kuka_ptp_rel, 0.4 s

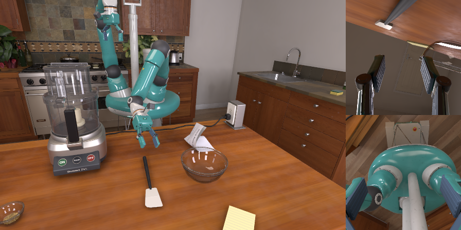R joints -58 24 63 -11 110 55, 302 41 452, 0 0 -100, 0 -100 0, 96. L joints 15 41 108 -131 57 -20, 602 460 89, 56 69 -45, -82 51 -25, 51. Torso joints 587. Camera 1192 840 493, -84 -40 -37, -44 90 3

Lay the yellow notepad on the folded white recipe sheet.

L: PTP_REL {A1 2.13, A2 -0.23, A3 3.92, A4 -10.84, A5 -4.87, A6 -11.62}
